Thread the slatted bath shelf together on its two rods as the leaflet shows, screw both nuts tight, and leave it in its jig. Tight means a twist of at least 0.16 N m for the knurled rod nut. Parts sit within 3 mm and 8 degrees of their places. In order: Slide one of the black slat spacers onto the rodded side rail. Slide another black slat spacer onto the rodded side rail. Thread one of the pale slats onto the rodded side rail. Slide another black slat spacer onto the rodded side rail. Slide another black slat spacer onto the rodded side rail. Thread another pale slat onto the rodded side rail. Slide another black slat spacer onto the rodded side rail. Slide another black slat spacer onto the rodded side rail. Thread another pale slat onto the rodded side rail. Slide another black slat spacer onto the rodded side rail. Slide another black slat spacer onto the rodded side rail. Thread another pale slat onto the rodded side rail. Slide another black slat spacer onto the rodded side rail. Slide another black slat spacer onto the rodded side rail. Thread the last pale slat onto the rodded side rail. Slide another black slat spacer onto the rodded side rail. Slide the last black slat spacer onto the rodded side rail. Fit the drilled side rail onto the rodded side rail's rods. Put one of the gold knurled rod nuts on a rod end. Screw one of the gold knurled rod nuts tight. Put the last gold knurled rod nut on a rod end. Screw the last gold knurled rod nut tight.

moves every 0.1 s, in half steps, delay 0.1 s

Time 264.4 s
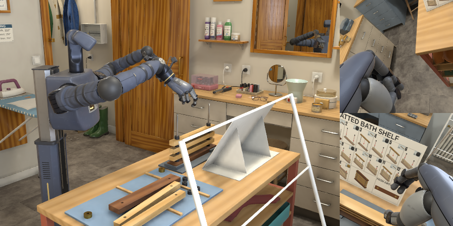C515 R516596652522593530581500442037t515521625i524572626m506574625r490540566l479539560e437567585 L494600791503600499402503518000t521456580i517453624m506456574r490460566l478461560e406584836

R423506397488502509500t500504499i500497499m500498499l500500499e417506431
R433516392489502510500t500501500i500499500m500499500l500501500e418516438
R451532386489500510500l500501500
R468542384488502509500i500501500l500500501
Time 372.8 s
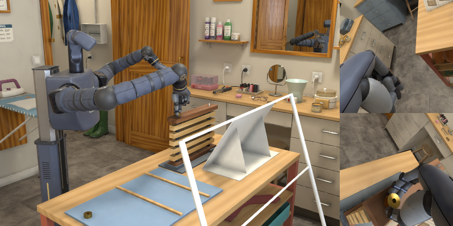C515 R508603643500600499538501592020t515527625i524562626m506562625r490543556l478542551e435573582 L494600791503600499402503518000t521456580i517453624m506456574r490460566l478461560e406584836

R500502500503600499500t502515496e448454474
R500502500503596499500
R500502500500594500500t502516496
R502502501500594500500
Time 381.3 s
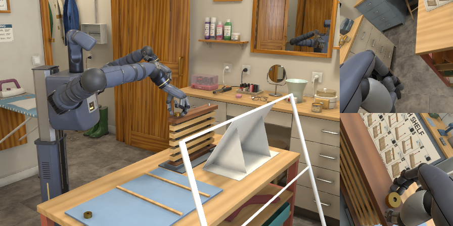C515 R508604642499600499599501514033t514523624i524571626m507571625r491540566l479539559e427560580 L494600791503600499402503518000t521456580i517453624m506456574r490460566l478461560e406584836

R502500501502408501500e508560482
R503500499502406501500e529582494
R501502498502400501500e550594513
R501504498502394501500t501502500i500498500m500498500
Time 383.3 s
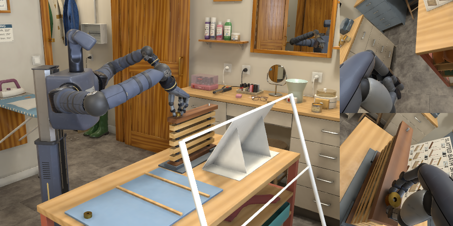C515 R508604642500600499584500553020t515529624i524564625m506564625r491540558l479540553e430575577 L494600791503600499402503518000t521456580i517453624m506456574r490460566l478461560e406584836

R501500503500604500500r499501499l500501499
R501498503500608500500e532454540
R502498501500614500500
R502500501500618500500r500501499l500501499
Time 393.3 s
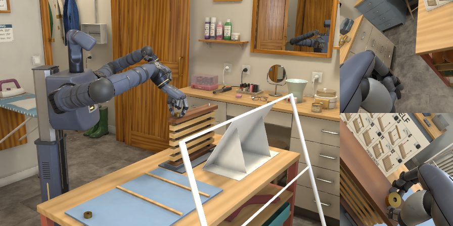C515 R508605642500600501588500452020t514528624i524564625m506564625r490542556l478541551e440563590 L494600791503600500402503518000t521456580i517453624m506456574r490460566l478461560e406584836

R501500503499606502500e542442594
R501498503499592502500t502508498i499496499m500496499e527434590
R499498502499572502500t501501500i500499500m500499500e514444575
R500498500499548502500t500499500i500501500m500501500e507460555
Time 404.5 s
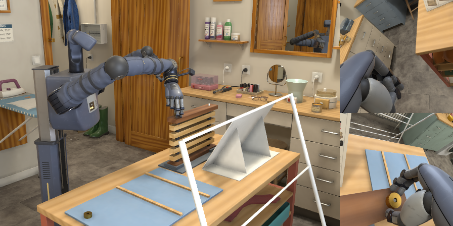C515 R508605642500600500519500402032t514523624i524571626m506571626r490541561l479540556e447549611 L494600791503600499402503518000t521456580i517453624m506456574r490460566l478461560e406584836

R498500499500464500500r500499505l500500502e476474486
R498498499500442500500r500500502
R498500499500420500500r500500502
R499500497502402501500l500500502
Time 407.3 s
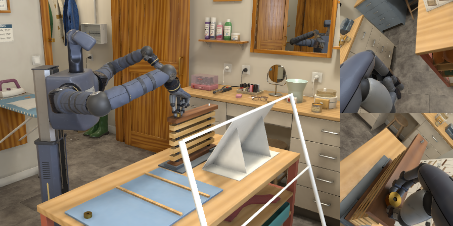C515 R508605642500600499567500574020t514530624i524565625m506565625r490540559l479539554e432577578 L493600791503600500402503518000t521456580i517453624m506456574r490460566l478461560e406585836

R501500503502598501500
R501500503500600500500r499501498l500501499
R502500501500602500500e514452524
R502500501500606500500
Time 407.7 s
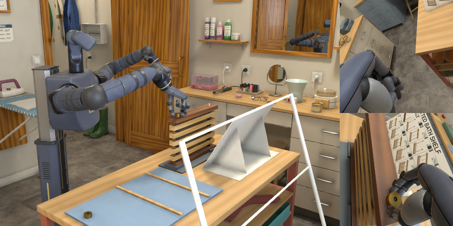C515 R508605642500600500599500511020t514530624i524565625m506565625r490541557l479540552e431569579 L494600791503600500402503518000t521456580i517453624m506456574r490460566l478461560e406584836

R502500501500612500500
R502500501500618500500t504513496r500502499l500501499
R502500501499618502500e561460586
R502500501499610502500e549448591
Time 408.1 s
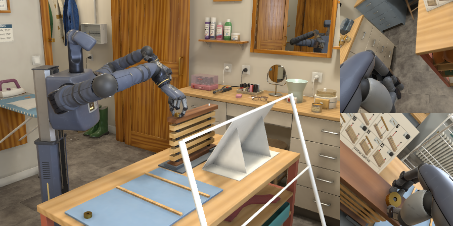C515 R508605643501600501575500434020t514530624i524565625m506565625r490543556l478541551e441561593 L494600791503600500402503518000t521456580i517453624m506456574r490460566l478461560e406584836

R500500500499600502500t503512497i499495499m500495498l500501500e532436593
R500500500499580502500t501505499i500498499m500498499e519440583
R500500500499560502500t500499500i500501500m500501500r500499500l500499500e511454569
R501500498499536502500t500498500i500502500m500502500l500499500
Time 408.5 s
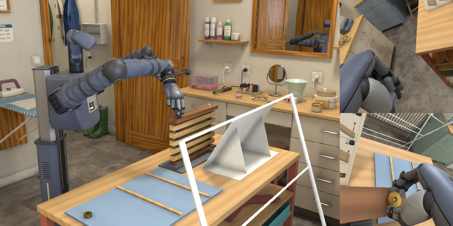C515 R508605643501600500525500403022t513529624i524566625m506566625r490543556l478542551e446549609 L494600791503600500402503518000t521456580i517453624m506456574r490460566l478461560e406584836

Rt501497500i500503500m500503500
Rt501496500i500504500m500504500
R498500499m500503500
Rt500497500m500501500
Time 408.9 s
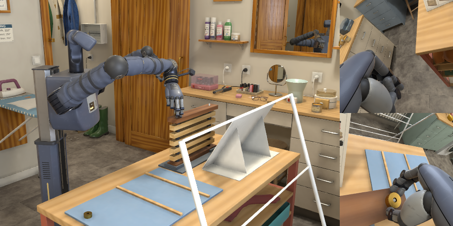C515 R508605642500600500519500402030t514525624i524570625m506570625r490542556l478541551e446549611 L494600791503600500402503518000t521456580i517453624m506456574r490460566l478461560e406584836

hold
Rt500499500
R500500500500486500500r500500501l501500501e492492493
R500502500500466500500r500500502
R498502499500444500500
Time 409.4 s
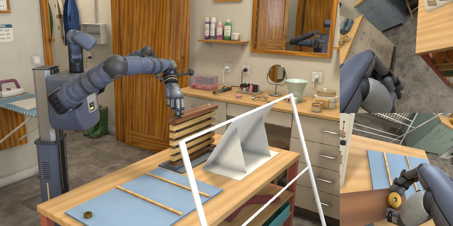C515 R508605643500600499530499405031t514524624i524570625m506570625r490542557l478541552e445548609 L494600791503600499402503518000t521456580i517453624m506456574r490460566l478461560e406584836

R499500497500424500500l500500501
R499500497502408501500e454510424
R499500497502396501500
R498500499501390498500e446534413
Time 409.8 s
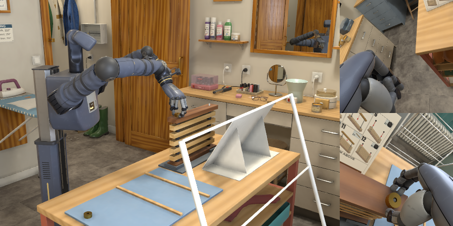C515 R508605642499600500581501442031t514524624i524570625m506570625r490542558l478541553e436550595 L494600791503600499402503518000t521456580i517453624m506456574r490460566l478461560e406584836

R498500499501390498500
R499500497501396498500
R502502497500400500500r500499501l501499501e469550450
R504500498500404500500r500499503l501499502
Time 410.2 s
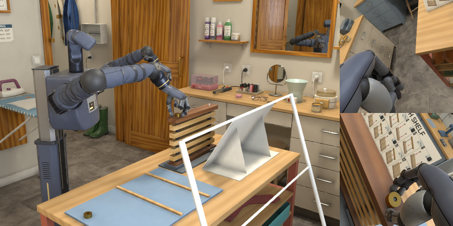C515 R508605642500600499599501515031t514524624i524570625m506570625r490542558l478540553e428560581 L494600791503600500402503518000t521456580i517453624m506456574r490460566l478461560e406584836

R503500499503408499500t500499500r500498503l501499502
R503500499503410499500r500500502e514560487
R501500498500410500500m500501500r500500502l500500502
R501502498500414500500t501500500r500500502l500500503
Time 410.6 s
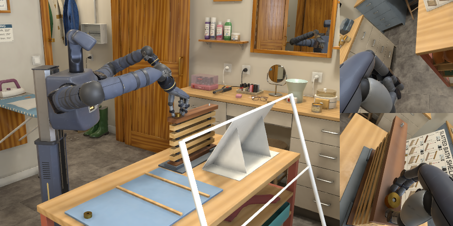C515 R508605642500600499568501573032t514523624i524570625m506570625r490541561l479539555e430571578 L494600791503600499402503518000t521456580i517453624m506456574r490460566l478461560e406584836

R502502501500430500500r500499503
R502500501500450500500t501504500i500495500m500495500r500499504l501500504
R500500500500474500500t500505500
Rt501513497i499494498m500494498r500501500l501500500
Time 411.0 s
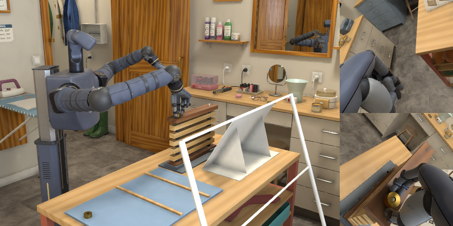C515 R509605642500600500536500593026t515526624i524567625m506567625r490540565l479539559e436575582 L494600791503600499402503518000t521456580i517453624m506456574r490460566l478461560e406584836

Rt502525492i498488497m500489496r500500497l500500497
R500500500500504500500t503531488i498484495m500486494
R500500500500520500500t503528489i498484495r500500497l500500497
R500500500500540500500t503525491m499489496r500500497l501501498
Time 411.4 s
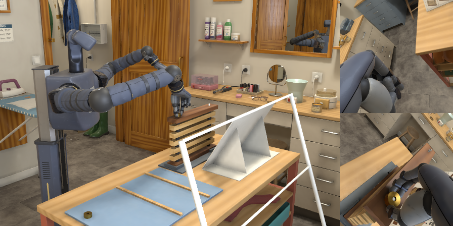C515 R509605642500600500541500591019t515530623i524565625m507564624r490540562l479539556e435575581 L494600791503600500402503518000t521456580i517453624m506456574r490460566l478461560e406584836

R500500500500562500500t503520494i498489497m499492498l501501498e465474480
R498500499500580500500m499492497r500500497l501501498
R497500501500590500500l500500498
R499500502500594500500t504523492i497487496m500490496r500501497l500500498
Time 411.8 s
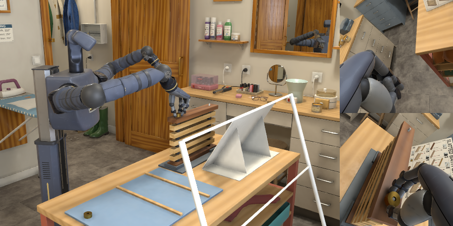C515 R508605642500600500582500557019t514530624i524565625m506564624r491540559l479540554e428569578 L493600791503600499402503518000t521456580i517453624m506456574r490460566l478461560e406584836

R499500502500598500500t504527489i497485495m500489495l500500498
R499500502500600500500t505530487i497484494m500487494l500501498e512448530
R499500502500598500500r499501499
R501500503500592500500t506529488
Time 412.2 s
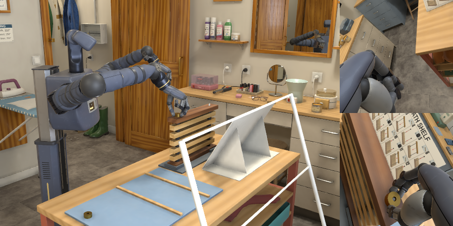C515 R508605642500600500599500490018t512531623i524565625m506564624r490541557l479541551e430559583 L494600791503600500402503518000t521456580i517453624m506456574r490460566l478461560e406584836

R502500501500582500500r499501499l500501499e535462555
R500500500500568500500
R500500500500546500500t513529488r500502499
R500500500499522502500
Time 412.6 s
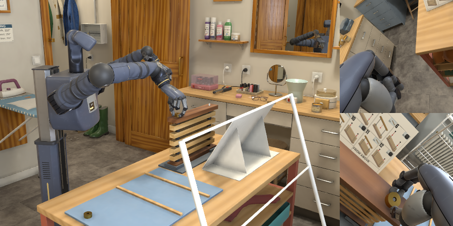C515 R508605642501600500583499445017t507532623i524564624m507564624r490542556l478542551e436553592 L494600791503600499402503518000t521456580i517453624m506456574r490460566l478461560e406584836

Rt516529488i497486495
hold
hold
R500500500500510500500t517529487i497485495
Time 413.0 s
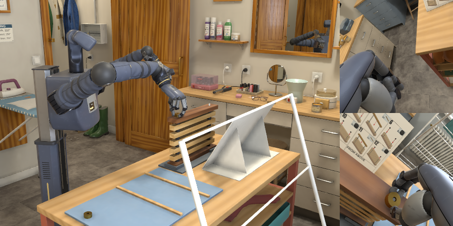C515 R508605642500600500582500443017t508532623i524564624m507563624r490543556l478542551e437553593 L494600791503600499402503518000t521456580i517453624m506456574r490460566l478461560e406584836

R500500500500526500500
R502500501500528500500t518529487m499487494
hold
hold
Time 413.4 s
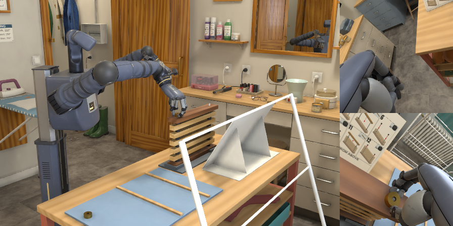C515 R508605642501600500573499432017t509532623i525564625m506563624r490543556l478542551e439552596 L494600791503600499402503518000t521456580i517453624m506456574r490460566l478461560e406584836

R502500501t519529487i497484494
hold
Rt511517495i498491497m499493497
Rt500502500i499499500m500499500
Rt499499500i499501500m500502500
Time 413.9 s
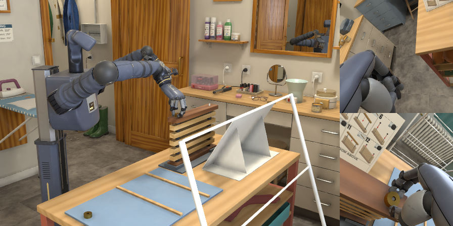C515 R508605642501600500573499432017t510531623i525565625m506563624r490543556l478542551e439552596 L493600791503600500402503518000t521456580i517453624m506456574r490460566l478461560e406584836

Rt500498500i499503500m501503500
Rt501497500i500504500m500504500
Rt503494500i500506500m500506500r500499502l500499501
Rt506493501m500505501r500498504l500498504
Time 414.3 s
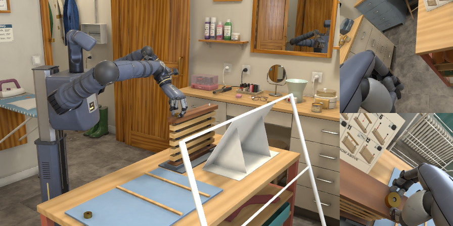C515 R508605642500600500573499432024t508528623i525568625m506567624r490543556l478542551e439552596 L494600791503600500402503518000t521456580i517453624m506456574r490460566l478461560e406584836

Rt507494501i499503500m500502501r500497505l501498506
Rt506496501m500501501r500499506l500500504
Rt503499501i499500501l500500502
Rt500501500i500499500r500501503l500500502
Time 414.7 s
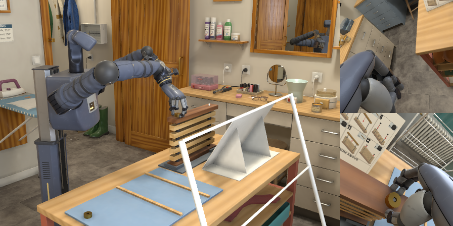C515 R508605642500600500573499432035t516521624i524572625m506570625r490541562l478540556e439552596 L494600791503600499402503518000t521456580i517453624m506456574r490460566l478461560e406584836

Ri500499500r500500502
Rr500500502
Ri500499500l500500501
R500500500500488500500r500499501
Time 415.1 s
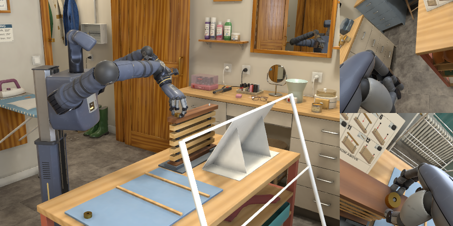C515 R508605642500600500573499432033t515522624i524571625m506571625r490541565l478540558e439552596 L494600791503600499402503518000t521456580i517453624m506456574r490460566l478461560e406584836

R500500500502474501500r500499501l501500501
R499500497502458501500e477508468
R499500497500446500500
R499500497500438500500l500499501
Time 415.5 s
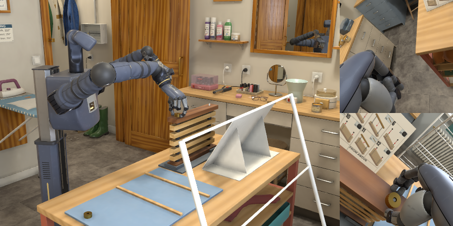C515 R508605642500600500589500455033t515522624i524570625m506571625r490540566l479540559e435554590 L494600791503600499402503518000t521456580i517453624m506456574r490460566l478461560e406584836

R501500498500438500500
R501500498500448500500
R500500500501462498500t500503500i500498500m500497500
R500500500501480498500t500511500i500490500m500490500
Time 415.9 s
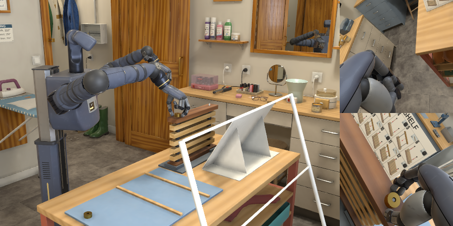C515 R508605642500600500600500491032t515523624i524570625m506570625r490540566l478539559e430559583 L494600791503600499402503518000t521456580i517453624m506456574r490460566l478461560e406584836

Rt501510498i499496499m500495499r500500499l500500499
Rt502523493i499489497m500490496r500500497l501500497
Rt503532486i498485494m499487493
R500500500500508500500t503530487i498485495r500500497l501501497e501490505
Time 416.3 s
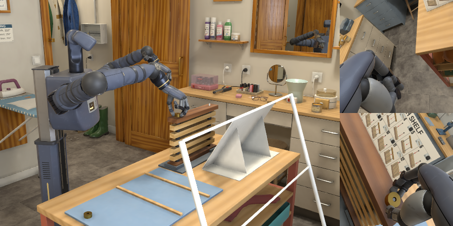C515 R508605642500600500600500494019t515530623i524565625m506564624r490540564l479539557e430560582 L494600791503600499402503518000t521456580i517453624m506456574r490460566l478461560e406584836

R502500501500520500500t503529488i498484495m500487495r500500497l501501497e506484513
R502500501500532500500i497484495r500500497
R500500500500542500500r500500497l500500498
R500500500500548500500m499486494r500500497l500500498
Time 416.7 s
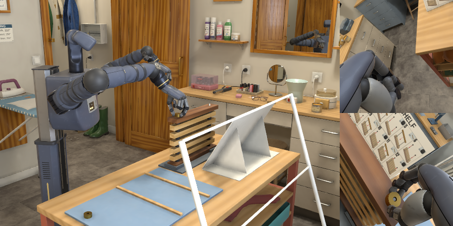C515 R508605642500600500596500473018t512531623i524564625m507565624r490540560l479540554e432557586 L494600791503600500402503518000t521456580i517453624m506456574r490460566l478461560e406584836

R501500498500548500500
R499500497499544502500t511529488i498487495m499485493r500501498l500501498e520480533
R498500496499536502500
R499500495500522500500t515529488i497488496m499483493
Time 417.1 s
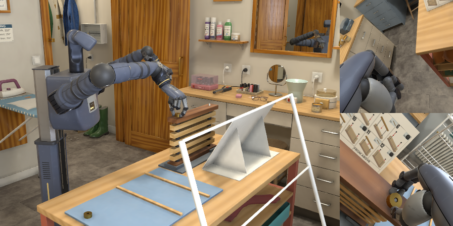C515 R508605643500600500584500446017t507531623i525562624m507566625r491540558l479541552e437553592 L494600792503600499402503518000t521456580i517453624m506456574r490460566l478461560e406584836

Rt516529488r499501499l500501499
hold
Rt517530488i497486495m499485494r500501499
Rt515529488m500489495r500502499
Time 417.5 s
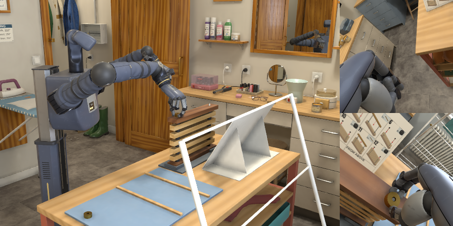C515 R508605642501600500582500443017t511531623i524564625m506562624r490541557l478542551e437553593 L493600791503600500402503518000t521456580i517453624m506456574r490460566l478461560e406584836

R501500503499508502500
R501500503500514500500
R501500503500512500500
Rt515528489m499490496
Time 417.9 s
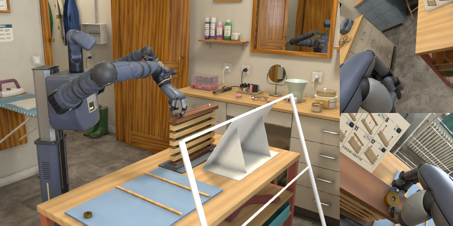C515 R508605642501600500578499438017t511531623i525564625m507562624r490543556l478542551e437553594 L494600791503600500402503518000t521456580i517453624m506456574r490460566l478461560e406584836

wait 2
Rt509516495i498491497m500495498
Rt501501500i500499500m501500500
Rt500499500i500501500m500501500
Rt501497500i500503500m500503500
Rt501497500i500504500m500504500
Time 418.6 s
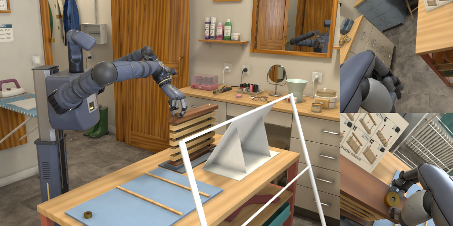C515 R508605642500600500578499437021t510529623i525566625m506563624r490543556l478542551e438553594 L494600791503600500402503518000t521456580i517453624m506456574r490460566l478461560e406584836

Rt502494500i500506500m500506500r500499502l500499501
Rt504494500i499505500m500506500l500498504
Rt504496501m500504501r500498506l500499503
Rr500499504l501499505
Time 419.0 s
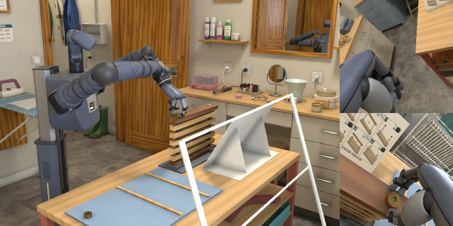C515 R508605642500600500578500437033t513522624i524572625m506570624r490541559l478540554e438553595 L494600791503600499402503518000t521456580i517453624m506456574r490460566l478461560e406584836

hold
Ri499500500r500500502l500500503
Ri499499500r500500502l500500502
Rr500500502l500500502
R501492498t500498500i500502500m500504500r500500502
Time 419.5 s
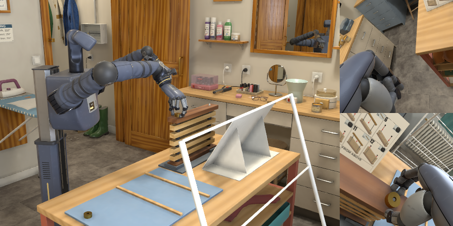C515 R508605642500600500578500437034t514522624i523571625m506571625r490541563l478540558e438552595 L494600791503600499402503518000t521456580i517453624m506456574r490460566l478461560e406584836

R501474498m500505500r500500502
R490460489500502500500m500503500
R472460468500504500500r500499501l501499501e466482478
R451472441500506500500e447490455
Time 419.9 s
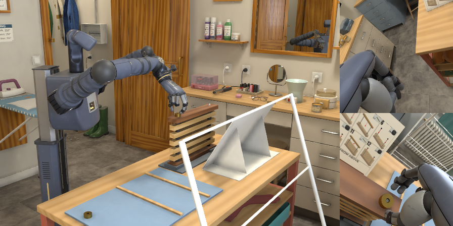C515 R506598639500600500577500436038t514521624i524574625m506575625r490541565l479539559e434550593 L494601791503600499402503518000t521456580i517453624m506456574r490460566l478461560e406584836

R433490417500510500500r500500501e432508435
R425510403502512501500e422524424
R426526397502512501500e417536424
R428538398499514502500e416544430
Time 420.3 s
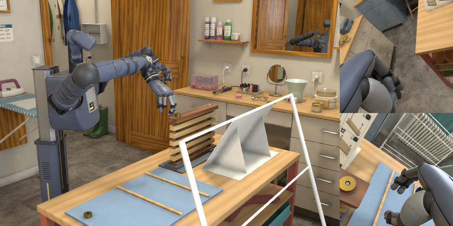C515 R491599620501600500571500430038t514520624i524574625m506574625r490540566l479539560e418554577 L494600791503600499402503518000t521456580i517453624m506456574r490460566l478461560e406584836

R428546400499514502500
R430550401499514502500
R430550401500512500500
R430550401499512502500
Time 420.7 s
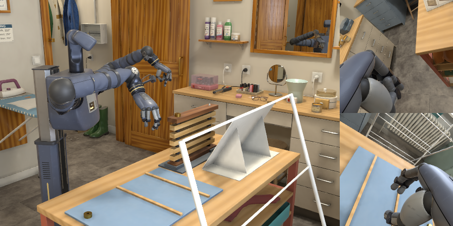C515 R476610599500600500564500423038t514520624i524574625m506574625r490540566l479539560e399568565 L494600791503600499402503518000t521456580i517453624m506456574r490460566l478461560e406584836

R430550401499512502500
R430550401499514502500
R432550402500514500500
R432550402500512500500
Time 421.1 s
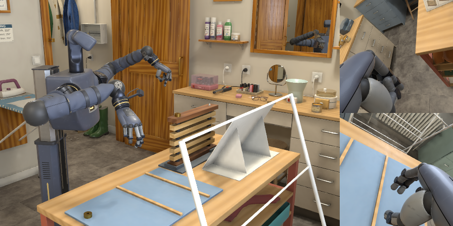C515 R461620578500600501557501418038t514520624i524574625m506574625r490540566l479539560e377587560 L494600791503600499402503518000t521456580i517453624m506456574r490460566l478461560e406584836

R431550400497512501500e405586516
R431550400497514501500e411584525
R432550402500514500500
R430550401500512500500
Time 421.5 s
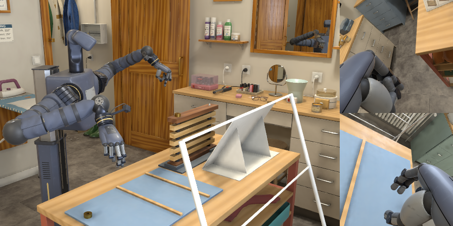C515 R447631557500600501549501413038t514520624i524574625m506574625r490540566l479539560e357604565 L494600791503600499402503518000t521456580i517453624m506456574r490460566l478461560e406584836

R430550401497512501500
R433552405497512501500e445540535
R439560414500514500500e456538532
R452568431500512500500e466528527
